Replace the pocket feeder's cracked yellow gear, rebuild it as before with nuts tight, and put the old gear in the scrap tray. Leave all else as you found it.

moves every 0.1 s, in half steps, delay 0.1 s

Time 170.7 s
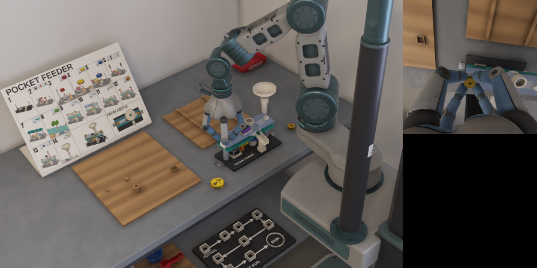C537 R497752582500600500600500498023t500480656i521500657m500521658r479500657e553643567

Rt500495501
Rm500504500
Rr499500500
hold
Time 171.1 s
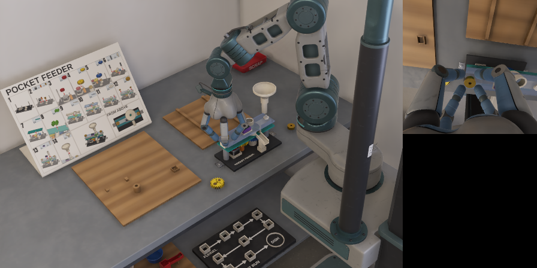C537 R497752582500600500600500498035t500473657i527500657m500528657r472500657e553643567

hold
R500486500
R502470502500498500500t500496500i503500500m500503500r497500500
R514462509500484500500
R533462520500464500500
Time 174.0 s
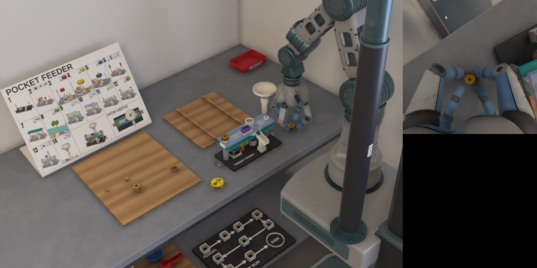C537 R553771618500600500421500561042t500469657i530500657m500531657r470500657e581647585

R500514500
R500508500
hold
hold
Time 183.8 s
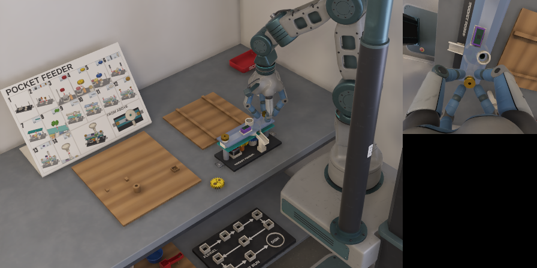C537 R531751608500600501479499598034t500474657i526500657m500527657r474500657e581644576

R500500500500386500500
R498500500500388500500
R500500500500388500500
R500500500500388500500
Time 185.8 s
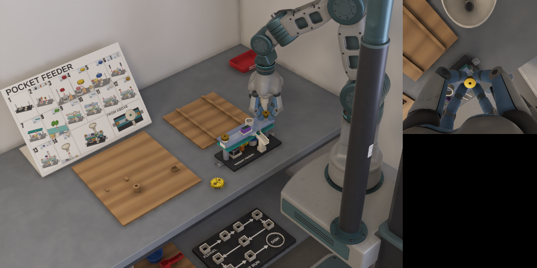C537 R531751608500600499565500424023t500479658i522500658m500521658r479500658e582645577

R500500500500508500500t500509495i487500493m500486492r514500492
R500500500500546500500t500510495i485500493m500484492r515500492
R500498500502588500500t500508496i488500494m500487494r512500494
R500498500502608500500t500508496i487500494m500486493r514500493e504502499
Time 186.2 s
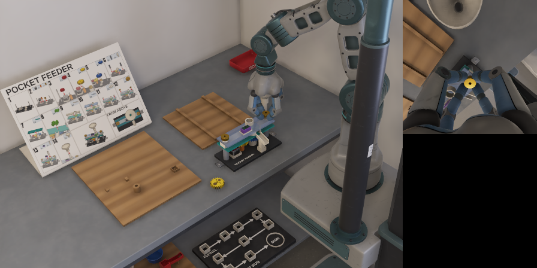C537 R531751608500600500546500411020t500480656i520500656m500519657r481500657e581645577

R500498500500612500500t500509496i485500493m500484492r515500492
R500498500500614500500t500510495i484500492m500483491r516500491
R500498500500614500500
R500498500500614500500r516500492
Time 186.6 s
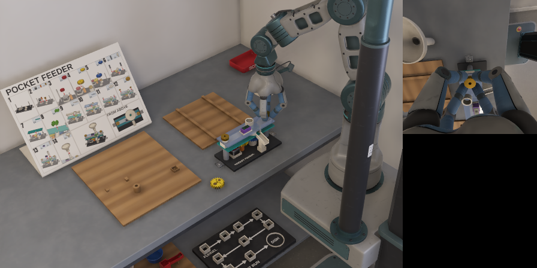C537 R531751608500600500465500406020t500480656i520500656m500519657r481500656e582645577

R500498500500614500500
R500498500500614500500
R500498500500614500500
R500498500500612500500
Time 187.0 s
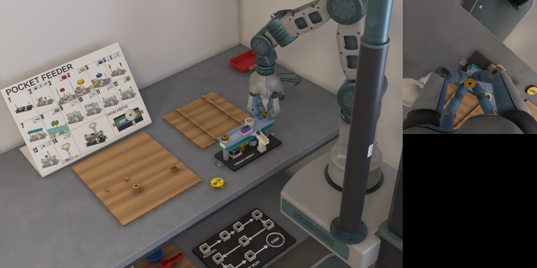C537 R531752608500600500407500463020t500481656i520500656m500519657r481500656e581644576

R500498500500612500500
R500498498500614500500
R500498498500614500500e504502501
R500498500500612500500
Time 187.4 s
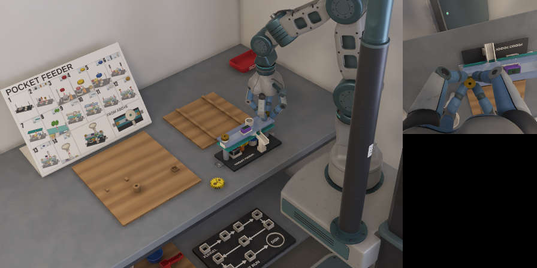C537 R531752608500600500410500544020t500480656i520500656m500519657r481500657e580644576

R500498500500612502500
R500498500500614500500
R500498498500614500500
R500498500500614500500
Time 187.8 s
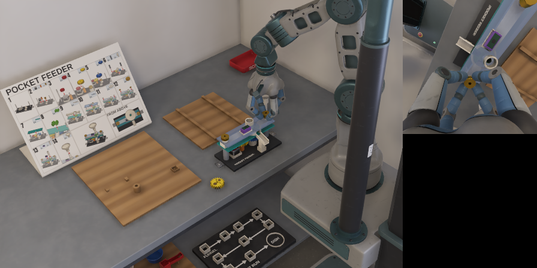C537 R531752608500600500472500596020t500481656i520500656m500519657r481500657e581644576

R500498500500612502500
R500498500500612502500
R500498500500614500500
R500498500500614500500
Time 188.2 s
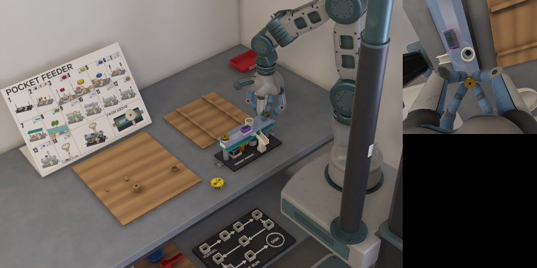C537 R531752608500600500552500586020t500481656i520500656m500519657r481500656e580644575

R500498500500614500500
R500498500500614500500e500500500
R500498500500612500500t500507497i488500494m500487494r512500494
R500498500500612500500t500502499i496500498m500496498r504500498
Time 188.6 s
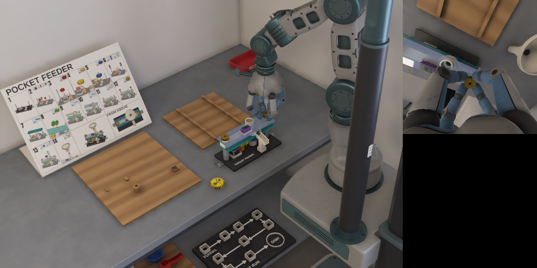C537 R531752608500600500598500519020t500481656i520500656m500519657r481500657e579643575

R500498500500606500500t500499500i501500500m500501500r499500500
R500498500500568500500t500497500i503500500m500503500r497500500
Rt500496500i503500500m500503500r497500500
R500500500500504500500t500497500i503500500
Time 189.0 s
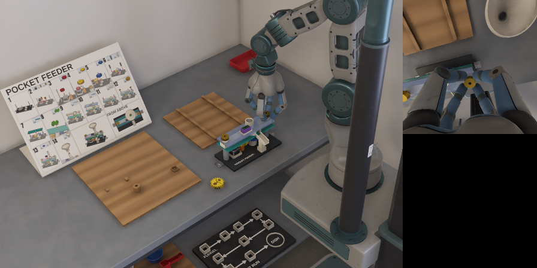C537 R531751608500600500591500460024t500478656i522500656m500521657r479500657e578643574

Rm500503500r497500500
Rt500498500i502500500m500503500r497500500
R500500500500474500500t500498501i502500501
R500500500500430500500i502500501r498500501
R500500500500398500500
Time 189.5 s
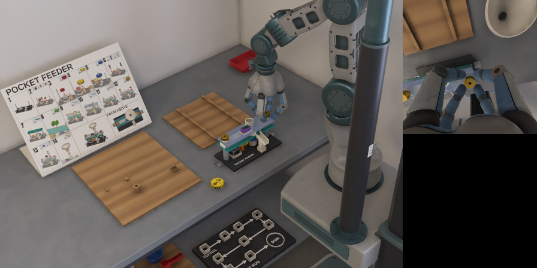C537 R531751608500600500594500465031t500475657i525500657m500525657r475500657e578643574

R500500500500388500500m500501500
R500500500500388500500
R500500500500388500500
R500500500500386500500
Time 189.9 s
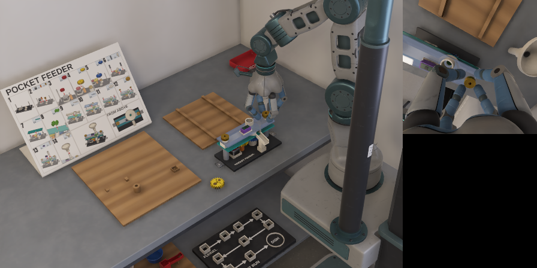C537 R531751608500600500591500541033t500474657i526500657m500526657r474500658e579643575

R500500500500386500500
R500500500500388500500
R500500500500388500500
R500500500500386500500
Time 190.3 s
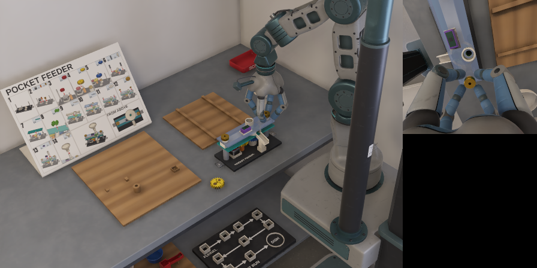C537 R531752608500600500531500595033t500474657i526500657m500526657r474500658e580644575

R500500500500386500500
R500500500500388500500
R500500500500388500500
R500500500500386500500
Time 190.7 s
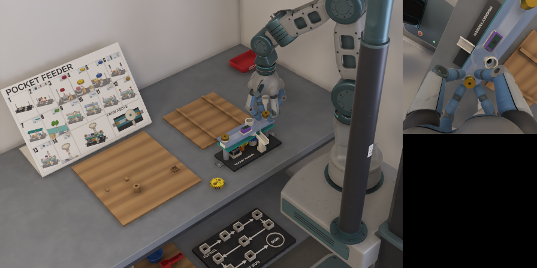C537 R531752608500600500450500587033t500474657i526500657m500526657r474500658e580644576

R500500500500386500500
R500500500500388500500
R500500500500388500500
R500498500500386500500
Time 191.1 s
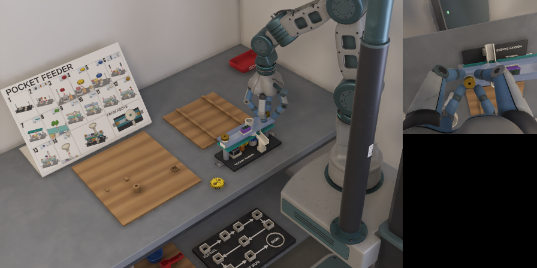C537 R531752608500600500405500531033t500474657i526500657m500526657r474500658e581644576

R500498500500386500500
R500500500500388500500
R500502500502388500500
R500500500502386500500e507508503
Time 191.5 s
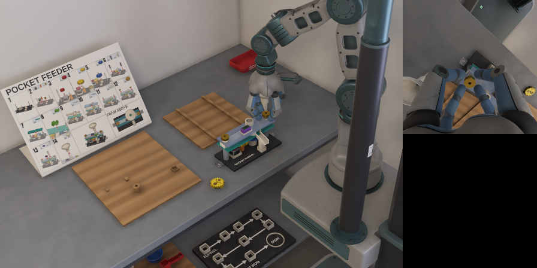C537 R531751608500600499418499442033t500474657i526500657m500526657r474500658e581644577

R500498500500386500500
R502500500500388500500
R498500498500388500500
R500500498500386500500t500505500i495500500m500496500r506500500
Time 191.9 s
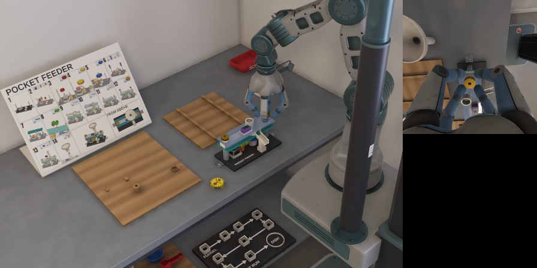C537 R531751608500600500488500401033t500474657i526500657m500526657r474500658e582645577

R502500500500386500500
R500500502500412500500t500505500i495500500m500496500r506500499
R498500500500456500500t500505500i495500500m500496500r505500499
Rt500499500i499500500m500496501r501500500
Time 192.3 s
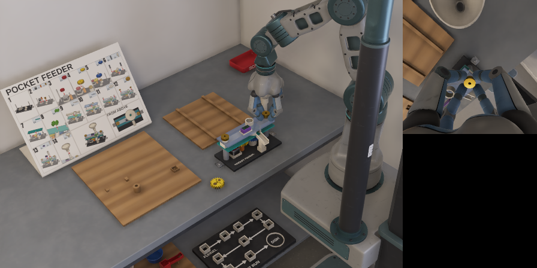C537 R531752608501600500561499420026t500478658i522500658m500523657r478500658e582645577

Rt500501499i498500499m500500501
Rt500506497i492500496m500494497r508500496
R500500500500508500500t500511496i485500493m500487493r515500493
R500500500500546500500t500509496m500488493r514500493
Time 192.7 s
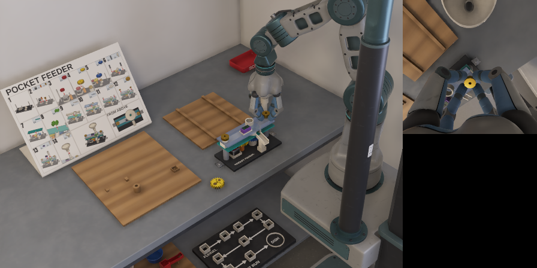C537 R531751608500600500565500424023t500479657i521500658m500521658r479500658e582645577

R502500500500588500500r513500494
R502498500500610500500t500509496i485500493m500488494r514500493
R500498500500614500500t500510495i484500492m500486493r516500492
R500500498500614500500t500511495i482500491m500484492r517500491
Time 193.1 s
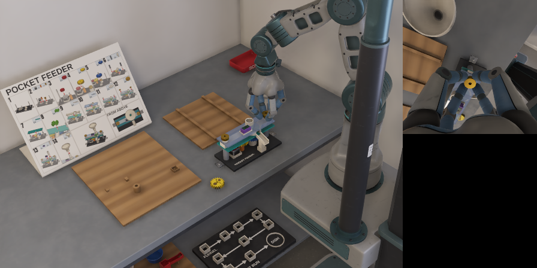C537 R531752608500600500517500401021t500480657i520500657m500520657r480500657e582645577

R500498498500614500500r518500491
R500498498500614500500
R500498498500612500500
R500498498500612500500
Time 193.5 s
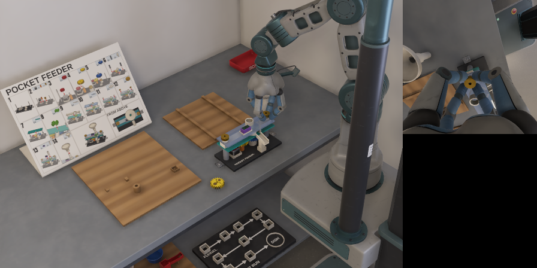C537 R531752608500600500446500416021t500481657i520500657m500520657r481500657e581645577

R500498498500614500500e502504502
R500498500500614500500
R500498500500612502500
R498500500498612500500
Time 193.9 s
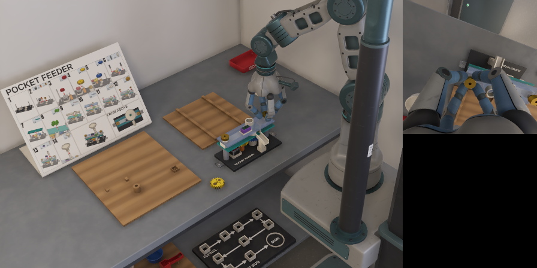C537 R531752608500600500400500493021t500481657i520500657m500520657r480500657e581645577

R500498500498614500500
R500498500500614500500
R498500500502614500500
R498500500500614500500
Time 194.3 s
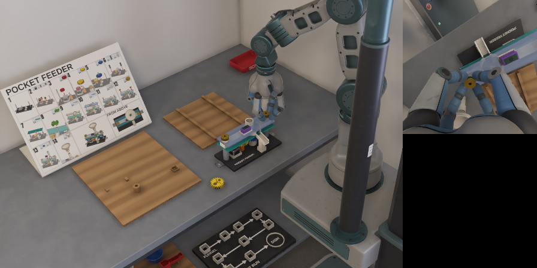C537 R531752608500600500421500561021t500481657i520500657m500520657r481500657e581644576

R500498500500612502500
R500498500500612502500
R500500500500614500500
R500500500500614500500
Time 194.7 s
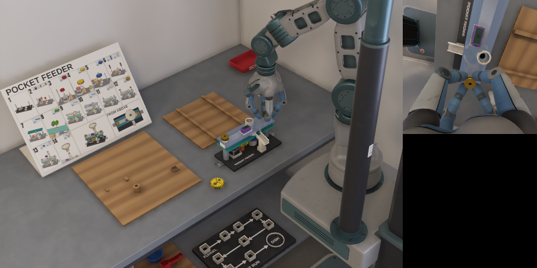C537 R531752608500600500502500600021t500481657i520500657m500520657r481500657e580644576

R500498500500614500500e500500500
R500498500500614500500
R500500500500612500500
R500500500500612500500
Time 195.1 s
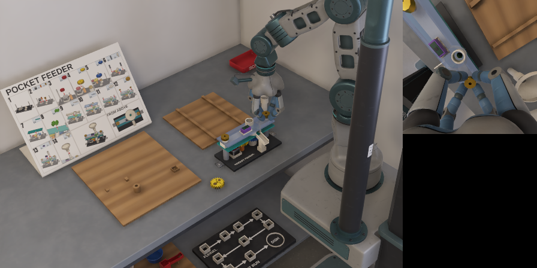C537 R531752608500600500576500565021t500481657i520500657m500520657r481500657e579644576

R500500500500614500500t500508497i486500494m500487494r513500494
R500500500500614500500t500503499i495500498m500496498r505500498
R500500500500606500500t500499500i501500500m500501500r499500500
R500500500500566500500t500497500i503500500m500503500r497500500
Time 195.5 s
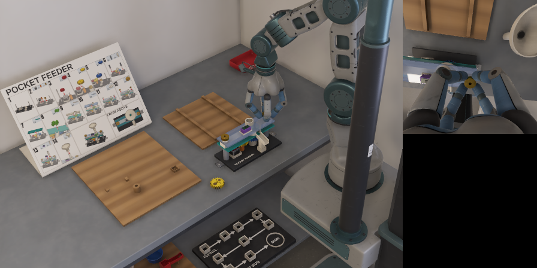C537 R531752608500600500600500498021t500481657i520500657m500520657r480500657e578643574

R500500500500524498500t500495500i505500500m500504500r495500500
Rm500504500
R500500500500500500500m500502500
Rt500498500m500501500r498500500
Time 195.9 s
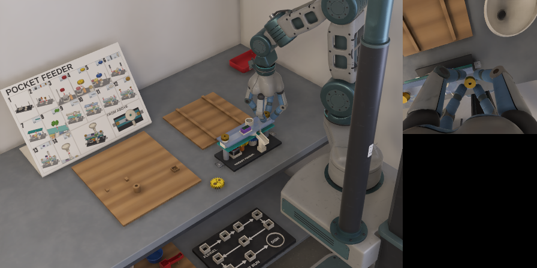C537 R531752608500600500591500459030t500476657i525500658m500525657r476500657e577643574

hold
R500500500500474500500m500501500e507502505
R500500500500430500500
R502500500500400500500
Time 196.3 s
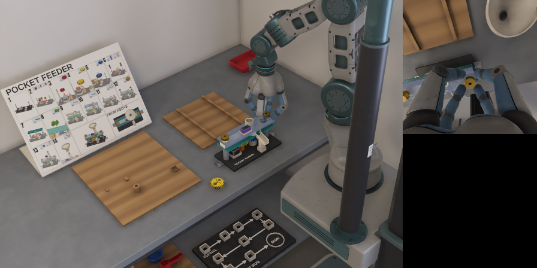C537 R531752608500600500594500466033t500474657i526500658m500526657r474500657e578643574

R500498500500388500500
R498498500500386500500
R500500500500386500500
R500502500500388500500
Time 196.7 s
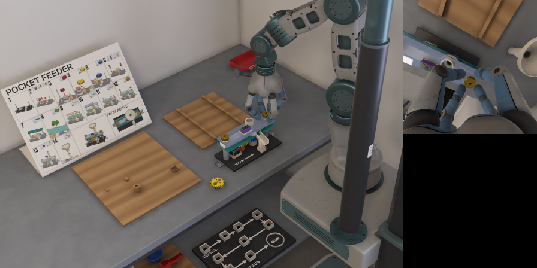C537 R531752608500600500591500542034t500474657i526500658m500526657r474500657e579643575

R500500500500388500500
R500500500500388500500
R500500500500386500500
R500500500500386500500
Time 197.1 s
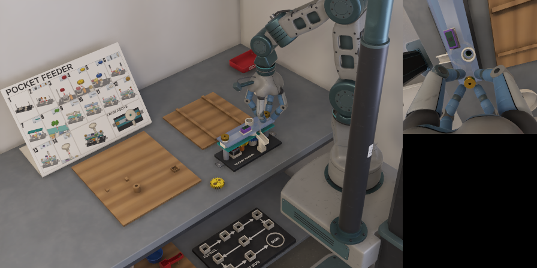C537 R531752608500600500531500595034t500474657i526500658m500526657r474500657e580644576

R500500500500388500500
R500500500500388500500
R500500500500386500500
R500500500500386500500
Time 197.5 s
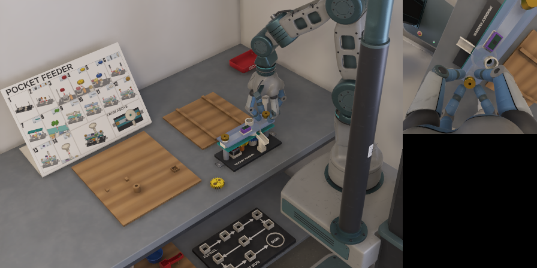C537 R531752608500600500450499587034t500474657i526500658m500526657r474500657e580644576

R500500500500386498500
R500500500500388498500
R500500500500388500500
R500500500500388500500
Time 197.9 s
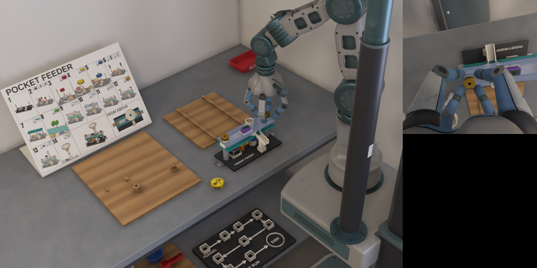C537 R531752608500600500402500521034t500474657i526500658m500526657r474500657e580644576

R500500500500386500500
R500500500500386500500
R500498500500388500500
R500498500500388500500
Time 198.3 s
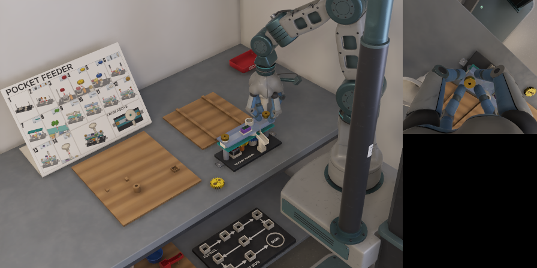C537 R531752608500600500413500451034t500474657i526500658m500526657r474500657e581644577

R500500500500386500500
R500500500500386500500
R500500500500388500500
R500500500500388502500t500505500i494500500m500496500r505500500
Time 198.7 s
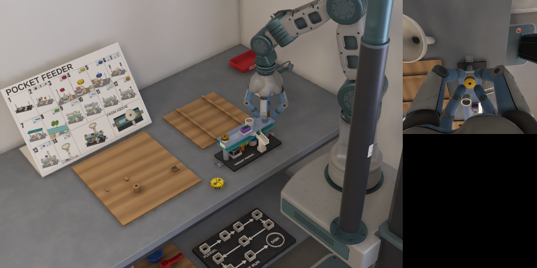C537 R531752608500600499488499401034t500474657i526500658m500526657r474500657e581645577

R500500500500386502500
R500500500500412500500t500505500i494500500m500496500r505500500
R500500500500456500500t500505500i495500499m500496500r505500500
Ri499500499m500496500r504500500
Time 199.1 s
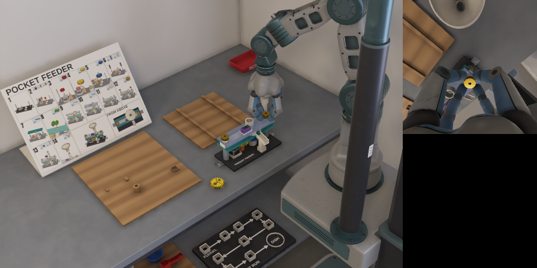C537 R531752608500600499560499420025t500478657i521500658m500523657r478500658e581645577

Rt500499500m500496500r501500500
Rt500503498i493500497m500496498r505500497
R500500500502508500500t500508496i487500494m500491495r511500494e504508501
R500500500502546500500t500510495i485500493m500489494r514500493e504502499
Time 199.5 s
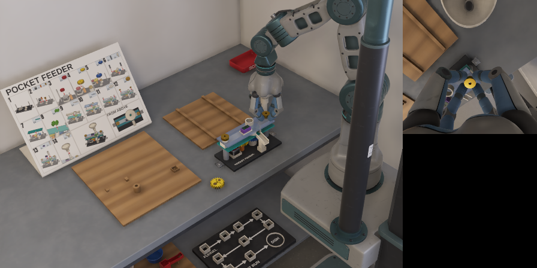C537 R531752608500600499565500424022t500479658i521500658m500521658r480500658e581645577

R502500500500588500500m500488494
R500500500498610500500t500509496i485500493m500488494r514500493
R500498500500614500500t500510496i483500492m500486493r516500492
R500498498500614500500t500511495i482500491m500484492r518500491
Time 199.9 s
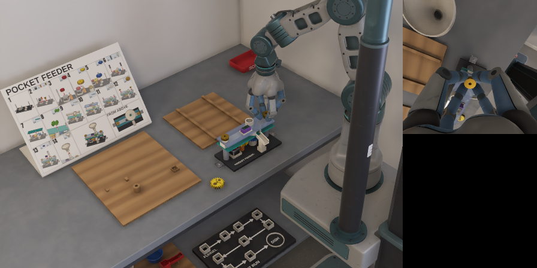C537 R531752608500600500517500401019t500481657i519500657m500520657r481500657e582645577

R500498498500614500500i482500491
R500498498500614500500
R500498500500612500500
R500498500500612500500e504502501
